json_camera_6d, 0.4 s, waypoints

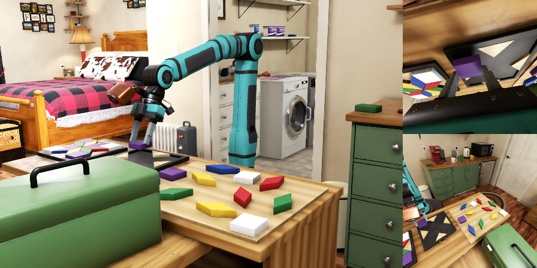R -203 19 1343, -25 95 -17, 80 11 -59, 53. Camera 1250, -2 -98 -22
{"arm": {"position": [-0.203, 0.019, 1.343], "rotation": [0.540, 0.286, 0.792, 0.803, 0.107, -0.586], "gripper": 0.053}}

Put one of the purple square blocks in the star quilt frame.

{"arm": {"position": [-0.203, 0.029, 1.345], "rotation": [0.540, 0.287, 0.792, 0.803, 0.107, -0.586], "gripper": 0.043}}
